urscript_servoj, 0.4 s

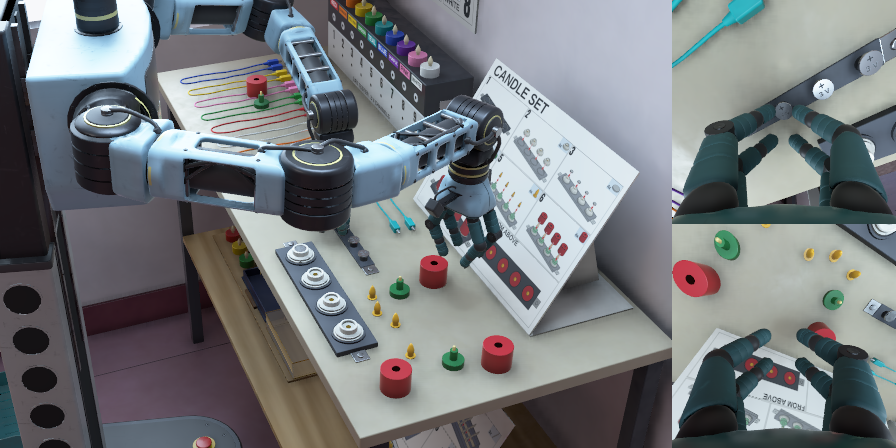R joints 88 28 -93 69 90 -86 -88, 575 -163 110, 0 0 -100, -63 77 0, 25, tips 19 -21 131, 19 21 131, -19 21 131, -19 -21 131. L joints 78 30 -99 106 -104 79 -30, 406 65 22, 0 0 -100, -31 -95 0, 16, tips 19 16 130, 19 -16 131, -19 -14 130, -19 13 130. Torso joints 678. Base. Camera 207 -1400 1015, 11 82 -56, 99 -14 0
servoj([1.5353, 0.4887, -1.6237, 1.2010, 1.5657, -1.4952, -1.5446]) # right
rq_move(197) # right
set_thumb([0.019, -0.021, 0.131]) # right
set_index([0.019, 0.021, 0.131]) # right
set_middle([-0.019, 0.021, 0.131]) # right
set_ring([-0.019, -0.021, 0.131]) # right
servoj([1.3666, 0.5285, -1.7317, 1.8533, -1.8228, 1.3701, -0.5195]) # left
rq_move(218) # left
set_thumb([0.019, 0.016, 0.130]) # left
set_index([0.019, -0.016, 0.131]) # left
set_middle([-0.019, -0.014, 0.130]) # left
set_ring([-0.019, 0.013, 0.130]) # left
set_torso([0.678])
set_base([0.000, 0.000, 0.0000])

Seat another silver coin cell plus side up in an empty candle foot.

servoj([1.5353, 0.4896, -1.6237, 1.2018, 1.5658, -1.4951, -1.5447]) # right
rq_move(196) # right
servoj([1.4019, 0.4568, -1.6936, 1.8793, -1.7815, 1.4310, -0.4375]) # left
rq_move(253) # left
set_thumb([0.019, 0.011, 0.129]) # left
set_index([0.019, -0.010, 0.128]) # left
set_middle([-0.019, -0.012, 0.129]) # left
set_ring([-0.019, 0.009, 0.129]) # left
set_base([0.000, 0.000, -0.0001])
